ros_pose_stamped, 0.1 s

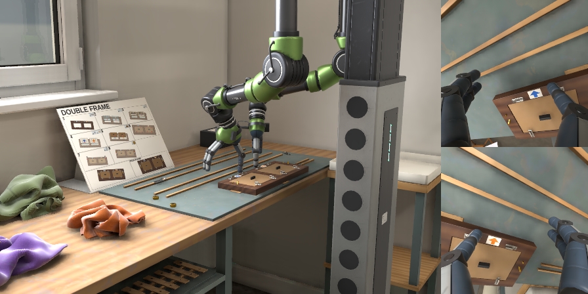R 350 -102 57, 9 -15 -98, 49 -85 17, 112, tips 0 -65 145, 12 64 147, -12 64 146. L 351 112 59, 8 15 -99, -49 -85 -17, 111, tips 0 65 145, 12 -64 147, -12 -64 147. Base. Camera -673 1575 508, 57 -80 -21, -82 -58 0
right_pose: {position: {x: 0.3504, y: -0.1022, z: 0.0574}, orientation: {x: 0.963, y: 0.256, z: 0.022, w: 0.084}}
right_gripper: {position: 0.1115}
right_thumb: {thumb_x: 0.0000, thumb_y: -0.0647, thumb_z: 0.1454}
right_index: {index_x: 0.0115, index_y: 0.0638, index_z: 0.1467}
right_middle: {middle_x: -0.0115, middle_y: 0.0641, middle_z: 0.1464}
left_pose: {position: {x: 0.3509, y: 0.1122, z: 0.0585}, orientation: {x: -0.963, y: 0.257, z: -0.020, w: 0.083}}
left_gripper: {position: 0.1115}
left_thumb: {thumb_x: 0.0000, thumb_y: 0.0647, thumb_z: 0.1452}
left_index: {index_x: 0.0115, index_y: -0.0639, index_z: 0.1467}
left_middle: {middle_x: -0.0115, middle_y: -0.0638, middle_z: 0.1469}
base: {forward: 0.0000, left: 0.0000, turn_left: 0.000}

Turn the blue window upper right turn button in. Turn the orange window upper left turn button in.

right_pose: {position: {x: 0.3395, y: -0.1045, z: 0.0562}, orientation: {x: 0.963, y: 0.256, z: 0.024, w: 0.084}}
right_gripper: {position: 0.1117}
right_thumb: {thumb_x: 0.0000, thumb_y: -0.0655, thumb_z: 0.1455}
right_index: {index_x: 0.0115, index_y: 0.0643, index_z: 0.1468}
right_middle: {middle_x: -0.0115, middle_y: 0.0645, middle_z: 0.1463}
left_pose: {position: {x: 0.3398, y: 0.1142, z: 0.0572}, orientation: {x: -0.963, y: 0.257, z: -0.021, w: 0.083}}
left_gripper: {position: 0.1124}
left_thumb: {thumb_x: 0.0000, thumb_y: 0.0655, thumb_z: 0.1448}
left_index: {index_x: 0.0115, index_y: -0.0648, index_z: 0.1465}
left_middle: {middle_x: -0.0115, middle_y: -0.0648, middle_z: 0.1467}
base: {forward: -0.0002, left: 0.0002, turn_left: 0.000}
